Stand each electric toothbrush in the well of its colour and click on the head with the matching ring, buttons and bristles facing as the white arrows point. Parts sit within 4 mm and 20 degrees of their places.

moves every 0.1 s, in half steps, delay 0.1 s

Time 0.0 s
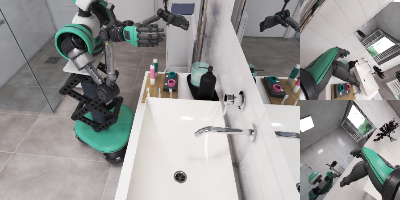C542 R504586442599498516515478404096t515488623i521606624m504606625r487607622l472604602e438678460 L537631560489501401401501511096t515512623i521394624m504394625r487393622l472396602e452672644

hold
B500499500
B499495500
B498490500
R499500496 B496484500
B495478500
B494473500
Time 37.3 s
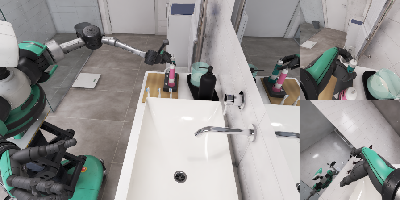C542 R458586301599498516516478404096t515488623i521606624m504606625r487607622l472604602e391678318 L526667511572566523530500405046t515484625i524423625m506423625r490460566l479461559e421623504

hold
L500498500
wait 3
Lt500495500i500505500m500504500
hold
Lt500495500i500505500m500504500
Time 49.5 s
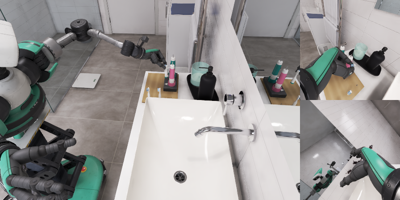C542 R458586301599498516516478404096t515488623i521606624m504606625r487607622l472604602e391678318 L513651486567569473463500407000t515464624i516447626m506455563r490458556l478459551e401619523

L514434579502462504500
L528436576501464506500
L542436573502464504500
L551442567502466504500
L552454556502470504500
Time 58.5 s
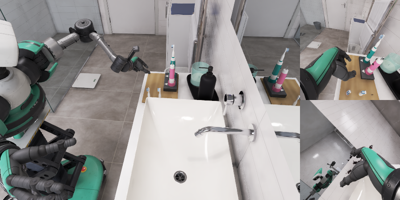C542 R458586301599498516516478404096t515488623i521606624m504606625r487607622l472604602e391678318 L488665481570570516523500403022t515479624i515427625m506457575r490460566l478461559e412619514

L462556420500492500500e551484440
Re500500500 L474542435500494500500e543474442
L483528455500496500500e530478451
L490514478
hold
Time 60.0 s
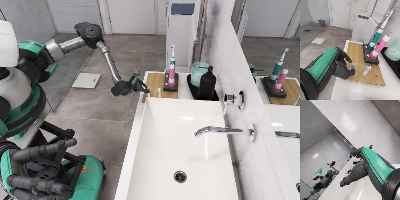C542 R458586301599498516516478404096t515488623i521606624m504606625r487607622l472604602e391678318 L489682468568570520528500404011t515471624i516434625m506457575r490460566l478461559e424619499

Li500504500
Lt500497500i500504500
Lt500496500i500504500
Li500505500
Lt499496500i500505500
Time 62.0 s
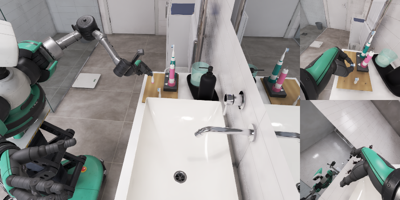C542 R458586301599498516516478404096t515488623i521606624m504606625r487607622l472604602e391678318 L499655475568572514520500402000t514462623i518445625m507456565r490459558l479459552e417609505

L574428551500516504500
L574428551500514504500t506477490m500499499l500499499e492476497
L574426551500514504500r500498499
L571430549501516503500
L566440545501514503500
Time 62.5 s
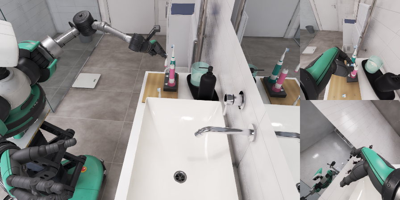C542 R458586301599498516516478404096t515488623i521606624m504606625r487607622l472604602e391678318 L517637488566575505507500400000t514462623i518445625m507456563r490457556l478458551e416604504

L547474531501510503500
L526508516t507477490m500499499
L510520504
L503508502
L500500500501502498500
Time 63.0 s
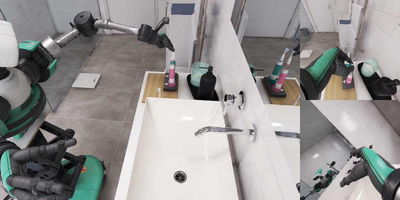C542 R458586301599498516516478404096t515488623i521606624m504606625r487607622l472604602e391678318 L524636492565576502503501400000t515462624i518445625m507455562r490457556l478458551e418604502

hold
hold
hold
L498500499497496501500
L498502499
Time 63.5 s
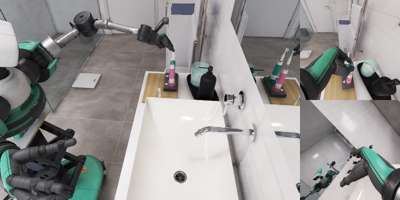C542 R458586301599498516516478404096t515488623i521606624m504606625r487607622l472604602e391678318 L524636492565576502503500400000t516462624i518445625m507455562r490457556l478458551e417604503

L498502499496494500500
L498502499496494500500
L498500499496494500500
L498500499496496500500
L497500501494496501500t507476490i503524489
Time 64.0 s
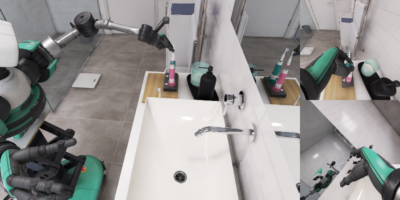C542 R458586301599498516516478404096t515488623i521606624m504606625r487607622l472604602e391678318 L524636492565576502508497400000t516462624i518445625m507455562r490457556l478458551e418605502

L497502501496496502500
L498502499497496501500
hold
L500504500t500478490
L499508502
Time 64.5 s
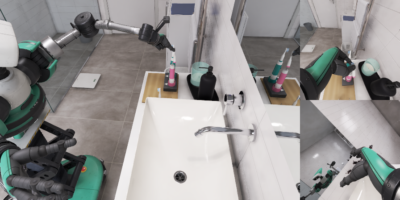C542 R458586301599498516516478404096t515488623i521606624m504606625r487607622l472604602e391678318 L523637492564576502510494401000t522461624i516444626m507455562r490457556l478458551e419605501

L499512502
L498512499t498478491i505524488
L498510499
hold
hold
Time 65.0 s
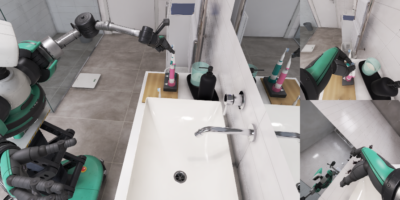C542 R458586301599498516516478404096t515488623i521606624m504606625r487607622l472604602e391678318 L523639492564576502510494401000t520462624i516445625m507455562r490457556l478458551e419606502

Lt498477490
hold
hold
L500492500503504499500
L500484500507508500500
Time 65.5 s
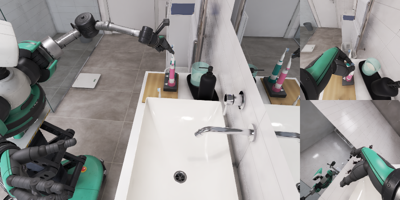C542 R458586301599498516516478404096t515488623i521606624m504606625r487607622l472604602e391678318 L523639492565576502509495401000t518462624i516445625m507455562r490457556l478458551e418605502

L500484500510512499500
L499488502512516500500
L499494502513520498500
L499496502515524498500t499477490i505524488
L499498502517526499500
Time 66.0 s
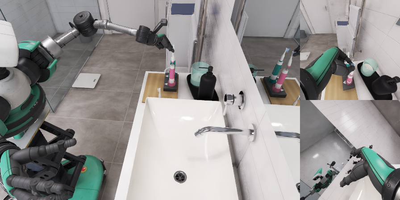C542 R458586301599498516516478404096t515488623i521606624m504606625r487607622l472604602e391678318 L523636492565576500494506400000t518462624i516445625m507455562r490457556l478458551e415605506

L499498502520526498500
L499496502518526497500
L499496502517524499500
L499498502513520498500
L500500500510514499500
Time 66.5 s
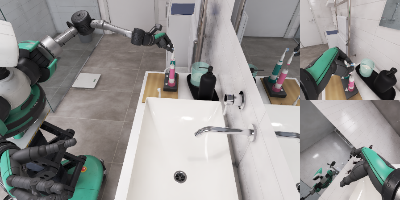C542 R458586301599498516516478404096t515488623i521606624m504606625r487607622l472604602e391678318 L523636492566575498473521406000t515462624i516445625m507455562r490457556l478458551e411606512

L500500500506508499500
hold
hold
hold
L497498501496494500500
L497498501491490499500
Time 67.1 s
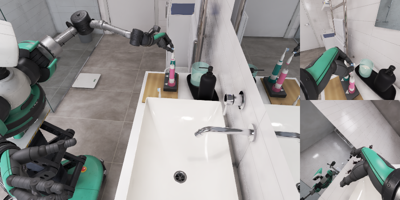C542 R458586301599498516516478404096t515488623i521606624m504606625r487607622l472604602e391678318 L523636492566575498471523407000t515462624i516445625m507455562r490457556l478458551e410606512

L500498500488486500500
L501500498488484500500
L501500498487484499500
L500500500487484499500
L500498500487484499500
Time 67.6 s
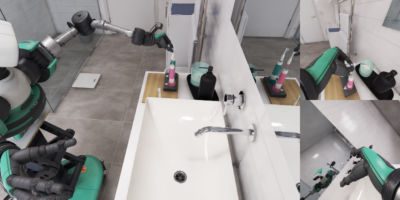C542 R458586301599498516516478404096t515488623i521606624m504606625r487607622l472604602e391678318 L523636492567574498484512402000t515462624i516445625m507455562r490457556l478458551e413606510

L498498499487482499500
L498498499487482499500
L500500500487484499500
L501500498489486498500
L500500500491488499500
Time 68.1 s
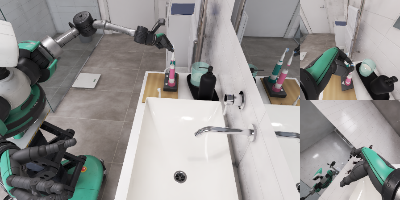C542 R458586301599498516516478404096t515488623i521606624m504606625r487607622l472604602e391678318 L523636492568573500499501400000t515462624i516445625m507455562r490457556l478458551e415606506

hold
hold
hold
Lt504477490
hold
hold
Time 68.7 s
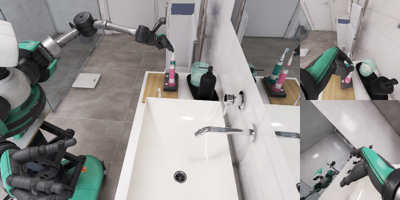C542 R458586301599498516516478404096t515488623i521606624m504606625r487607622l472604602e391678318 L523636492568573500501499400000t515462624i516445625m507455562r490457556l478458551e416606506

L500502500498500499500
L500506500
L500510500e498494499
L500510500e501498498
L500510500
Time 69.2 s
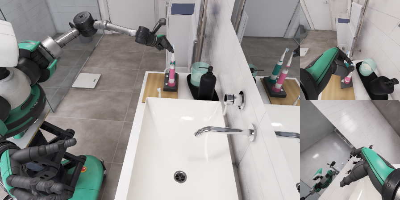C542 R458586301599498516516478404096t515488623i521606624m504606625r487607622l472604602e391678318 L524637492569573499501498400000t515462624i516445625m507455562r490457556l478458551e416605506

L499512502
hold
hold
hold
L501506498
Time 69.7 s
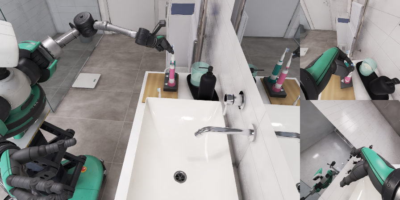C542 R458586301599498516516478404096t515488623i521606624m504606625r487607622l472604602e391678318 L523639492569573499501498400000t515462624i516445625m507455562r490457556l478458551e416606506

L503512499
L503516499
L502518501
L502518501
L503516502
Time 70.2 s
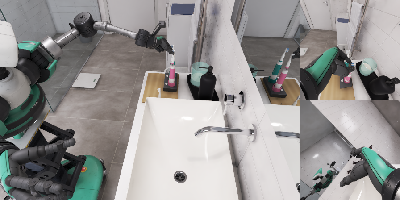C542 R457586301599498516516478404096t515488623i521606624m504606625r487607622l472604602e391678318 L523640492569572500501498400000t517463624i516446625m507455562r490457556l478458551e416607506

hold
hold
L504518500t501474488i505524488
L504522500t501472487i505526487
hold
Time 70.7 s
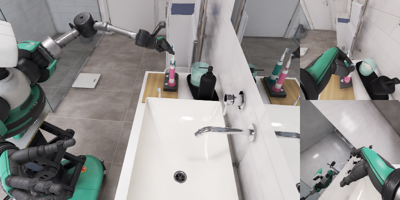C542 R457586301599498516516478404096t515488623i521606624m504606625r487607622l472604602e391678318 L524641492569572500501498400000t516463624i516446625m507455562r490457556l478458551e416607506

Li505526486
hold
hold
L502510501t501479491i503521490
L502506501t500493498i501507498
L502504501t500501500i500499500
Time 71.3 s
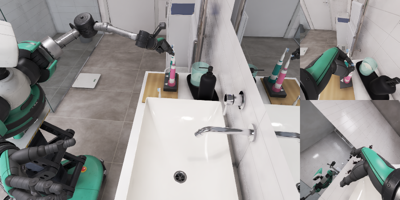C542 R457586301599498516516478404096t515488623i521606624m504606625r487607622l472604602e391678318 L524641492569572499501498400000t517463624i518445625m507455562r490457556l478458551e416607506

L503502502t500501500i499499500
L502502501t500501500i499498500
L500498500t499502500i499498500
L500486500t499505500i499494500m500500502r500501501l500501501
L501472498t499509500i499490500m500503504r500501502l501503503
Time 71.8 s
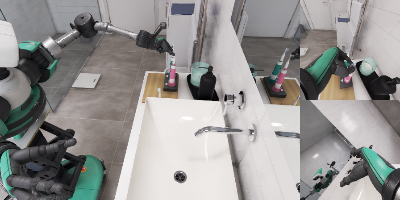C542 R458586301599498516516478404096t515488623i521606624m504606625r487607622l472604602e391678318 L524641492569573499501498400003t516466624i516441625m507455563r490457556l478458551e416607506

L500466493t499507500i499492500m500501505r500502506l501502505
L498468485m500501508r500501504l500501503
L498480477r500503504l500499504
L498494473m500499504r500501505l500501504
L498502480m500500502l501501504
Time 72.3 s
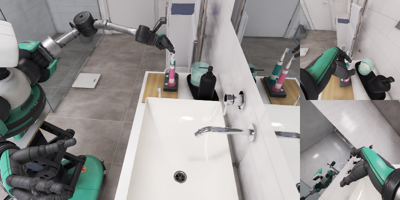C542 R458586301599498516516478404096t515488623i521606624m504606625r487607622l472604602e391678318 L524635488569573499501498400014t515473624i515433625m507456572r490461562l478460557e417605503

Lm500500502
Lr500500502
Lm499500502r500500501
hold
L500502500
L500510500
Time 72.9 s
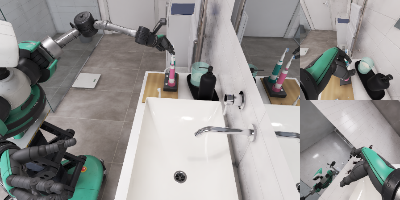C542 R458586301599498516516478404096t515488623i521606624m504606625r487607622l472604602e391678318 L524635487569573499501498400014t515473624i515433625m506456574r490460566l479461559e417605503

L501518503
L502522504
L504530505i499499500
L507538507i498497501
L509546508i497495501
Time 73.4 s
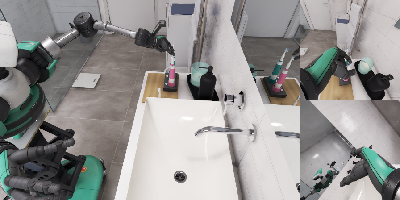C542 R457586301599498516516478404096t515488623i521606624m504606625r487607622l472604602e391678318 L524637487570571500501499400010t515473624i517440623m506456574r490460566l479461559e418606503

L509552508i497491502
L510556506i496488503
L510554506i495483505
L510548506i494479506
L507530504i493474507
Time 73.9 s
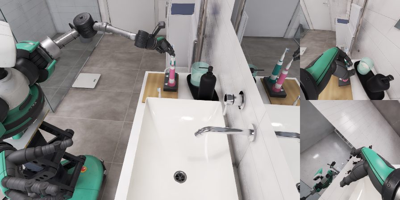C542 R456586300599498516516478404096t515488623i521606624m504606625r487607622l472604602e391678318 L524638488571570500501499400006t515473624i518448620m506456574r490460566l479461559e418607504

L504510500i492471507
L501492498i492471505e500484493
L499484497i493478501
L500486500i495490499
Li498501500
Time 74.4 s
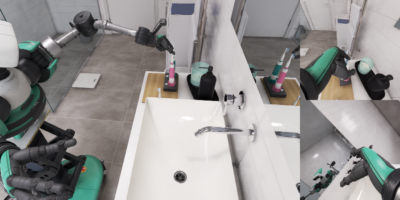C542 R458586301599498516516478404096t515488623i521606624m504606625r487607622l472604602e391678318 L524634487569573500501498400023t515473624i512415627m506456574r490460566l479461559e417604503

Li502514499
Li503517499
hold
Li501507499
hold
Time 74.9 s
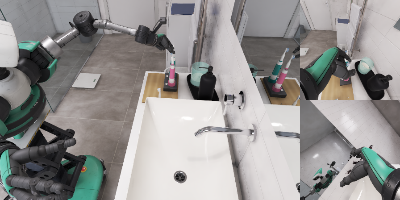C542 R458586301599498516516478404096t515488623i521606624m504606625r487607622l472604602e391678318 L524634487569573499501498400015t515474624i515431626m506457574r490460566l479461559e417604503

hold
hold
hold
hold
hold
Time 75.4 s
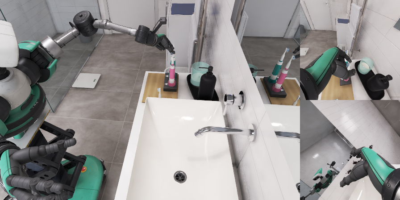C542 R458586301599498516516478404096t515488623i521606624m504606625r487607622l472604602e391678318 L524634487569573499501498400014t515473624i515432625m506457574r490460566l479461559e417604503

L500502500
hold
L500504500
L500506500
L500506500
L500504500
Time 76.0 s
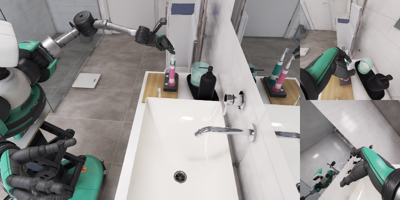C542 R458586301599498516516478404096t515488623i521606624m504606625r487607622l472604602e391678318 L524635487569573499501498400014t515473624i515432625m506457574r490460566l479461559e417604503

L500504500
L500506500
L502512501
L503518502
L505526503
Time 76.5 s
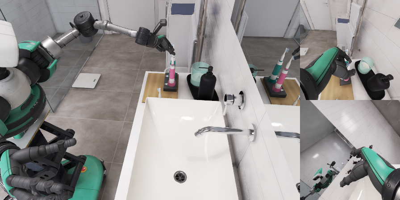C542 R458586301599498516516478404096t515488623i521606624m504606625r487607622l472604602e391678318 L524636487569572500501498400013t515473624i516434625m506457574r490460566l479461559e418605503

L506534506
Li498497501
Li497494502
Li497492503
Li496490503
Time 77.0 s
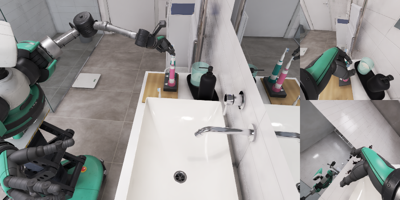C542 R457586301599498516516478404096t515488623i521606624m504606625r487607622l472604602e391678318 L524637487570571500501499400010t515473624i517440623m506456574r490460566l479461559e418605503

L506530501i496489503
L505530503i495488502
L504534509i495487502
L503536514i494487502
L505544515i494488501
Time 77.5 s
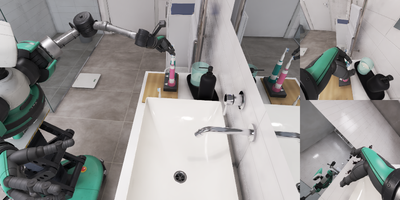C542 R457586301599498516516478404096t515488623i521606624m504606625r487607622l472604602e391678318 L524637488571571500501499400012t515473624i516435625m506456574r490460566l479461559e417605504

L508552514i494489501
L507554511i494491500
L508558510
L511558509i493490501
L511558509
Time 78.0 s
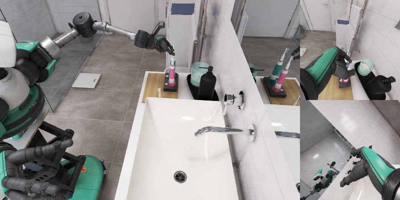C542 R456586300599497516515478404096t515488623i521606624m504606625r487607622l472604602e391678318 L524638490572570501501500400013t515473624i516435624m506456574r490460566l479461559e417606504

Li493488502
Li492487502
L509554505i492486502
L509544501
L508532495i491486502
L506520490i491486501
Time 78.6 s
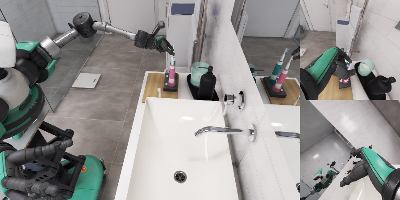C542 R456586300599498516516478404096t515488623i521606624m504606625r487607622l472604602e391678318 L524638489571570501501500400013t515473624i515434625m506456574r490460566l479461559e417606504

L504508490
L504496493
L502486497i494497499
L501486498i495503499
Li500509499
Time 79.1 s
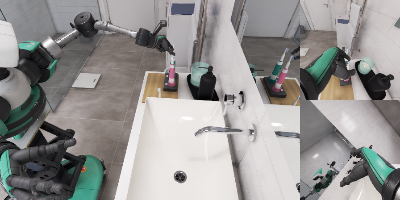C542 R458586301599498516516478404096t515488623i521606624m504606625r487607622l472604602e392678318 L524636487569573500501499400020t515473624i513421627m506456574r490460566l479461559e418605503

Li502511499
Li502510499
Li501506499
hold
hold
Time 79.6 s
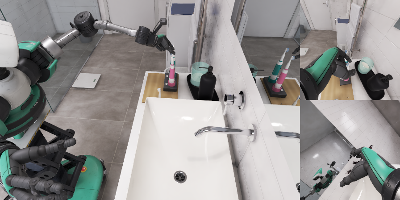C542 R458586301599498516516478404096t515488623i521606624m504606625r487607622l472604602e391678318 L524635487569573499501498400014t515474624i515433626m506457574r490460566l479461559e417605503

hold
hold
hold
hold
hold
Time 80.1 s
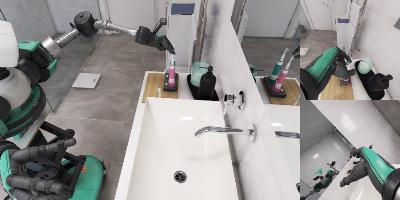C542 R458586301599498516516478404096t515488623i521606624m504606625r487607622l472604602e391678318 L524635487569573499501498400014t515473624i515433626m506457574r490460566l479461559e417605503

hold
hold
hold
hold
L491480499t500505500i500495500
L481458500t500511500i500489500
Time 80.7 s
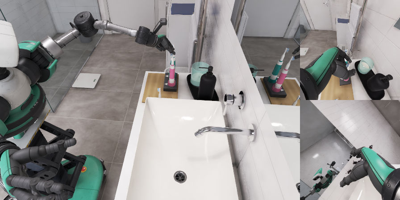C542 R458586301599498516516478404096t515488623i521606624m504606625r487607622l472604602e391678318 L524635487569573499501498400014t515474624i515433626m506457574r490460566l479461559e417604503

L465434500t500516500i500485500
L450420502t500518500i500482500
L439410500t500518500i500482500
L439410500t500518500i500482500
L442414499e469468512
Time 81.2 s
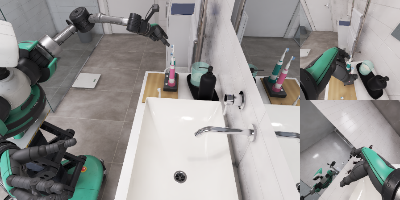C542 R458586301599498516516478404096t515488623i521606624m504606625r487607622l472604602e391678318 L513616487569572499501498400049t515497625i515409626m506456574r490460566l479461559e410598508

L446420500
L458438500
L471456501
L486478501
hold
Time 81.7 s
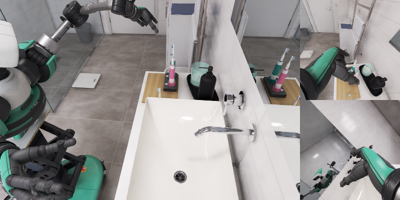C542 R458586301599498516516478404096t515488623i521606624m504606625r487607622l472604602e392678318 L502600487569573499501498400063t515506625i515400626m506456574r490460566l479461559e405593509

L500500500
hold
hold
hold
hold
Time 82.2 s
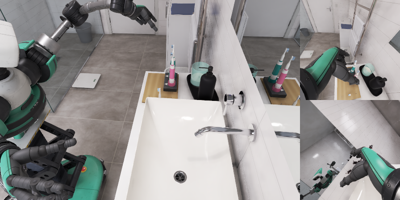C542 R458586301599498516516478404096t515488623i521606624m504606625r487607622l472604602e392678318 L502600487569573499501498400063t515506625i515400626m506456574r490460566l479461559e405593509

hold
hold
hold
hold
hold
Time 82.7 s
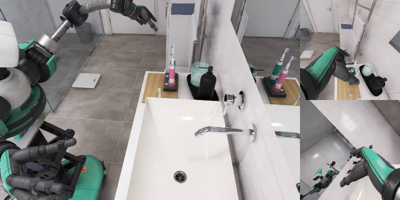C542 R458586301599498516516478404096t515488623i521606624m504606625r487607622l472604602e392678318 L502600487569573499501498400063t515506625i515400626m506456574r490460566l479461559e405593509

done
